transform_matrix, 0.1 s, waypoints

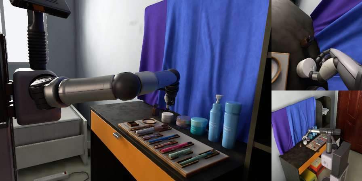R 606 -177 810, 0 0 -100, 71 71 0, 10, tips 14 24 91, 15 55 92, 6 37 62, -8 34 55. Base. Camera 6 -849 1061, 51 84 -18, 86 -51 3
matrix: -0.708 0.706 0.001 0.606 0.706 0.708 -0.002 -0.177 -0.002 0.000 -1.000 0.810; gripper: 0.010; thumb: 0.014 0.024 0.091; index: 0.015 0.055 0.092; middle: 0.006 0.037 0.062; ring: -0.008 0.034 0.055
base: 0.000 0.000 0.000

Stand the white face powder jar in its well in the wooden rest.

matrix: -0.711 0.703 -0.001 0.607 0.703 0.711 -0.003 -0.177 -0.001 -0.003 -1.000 0.810; gripper: 0.070; thumb: 0.014 -0.006 0.104; index: 0.018 0.086 0.105; middle: 0.004 0.079 0.105
